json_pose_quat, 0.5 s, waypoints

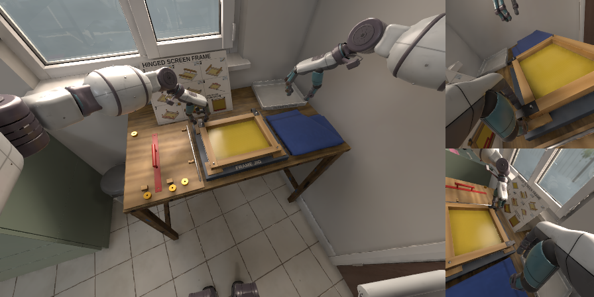R 728 -400 224, -1 0 -100, 68 74 -1, 50, tips 22 23 153, 30 93 155, 6 93 154. L 803 22 57, -6 0 -100, -22 98 1, 18, tips 22 -32 153, 23 -85 155, 9 -56 84. Base. Head -8 54. Camera 185 -10 640, 59 -8 -80, -13 -99 0
{"right": {"position": [0.728, -0.400, 0.224], "rotation": [0.003, -0.363, -0.932, 0.003], "gripper": 0.050, "thumb": [0.022, 0.023, 0.153], "index": [0.030, 0.093, 0.155], "middle": [0.006, 0.093, 0.154]}, "left": {"position": [0.803, 0.022, 0.057], "rotation": [0.028, 0.111, -0.993, -0.002], "gripper": 0.018, "thumb": [0.022, -0.032, 0.153], "index": [0.023, -0.085, 0.155], "middle": [0.009, -0.056, 0.084]}, "base": [0.000, 0.000, 0.000], "head": [-0.134, 0.935]}

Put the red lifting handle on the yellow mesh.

{"right": {"rotation": [0.003, -0.366, -0.931, 0.003], "thumb": [0.022, 0.022, 0.153], "middle": [0.006, 0.094, 0.154]}, "left": {"position": [0.803, 0.022, 0.064], "rotation": [0.028, 0.113, -0.993, 0.006], "index": [0.023, -0.085, 0.154], "middle": [0.008, -0.055, 0.091]}, "head": [-0.133, 0.935]}
